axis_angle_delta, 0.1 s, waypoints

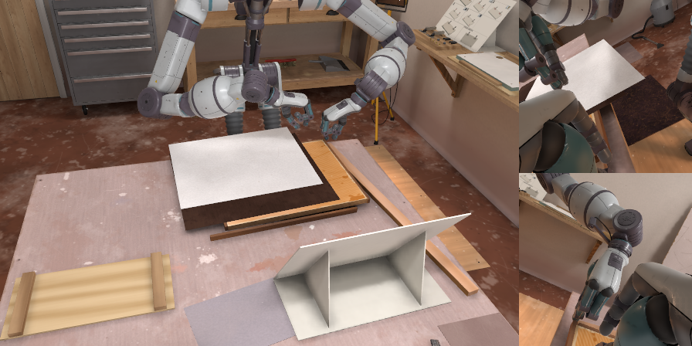R 390 80 891, -6 32 -95, 14 94 31, 2, tips 21 42 153, 24 74 155, 9 54 93. L 364 218 806, -7 -3 -100, -6 100 -3, 1, tips 21 -43 153, 24 -73 155, 9 -54 93. Base. Camera 1754 -424 1678, -79 20 -57, 24 97 2

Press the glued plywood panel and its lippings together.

right position: 0.0 0.0 -0.1; rotation: -0.92 0.14 -0.36 0.2; gripper: 0.2; thumb: 0.0 0.0 0.0; index: 0.0 0.0 0.0; middle: 0.0 0.0 0.0
left position: 0.0 0.3 0.0; rotation: -0.62 -0.17 0.76 0.4; gripper: 0.6; index: -0.2 -1.0 0.2; middle: 0.0 0.0 0.0
base: 0.0 0.0 0.0
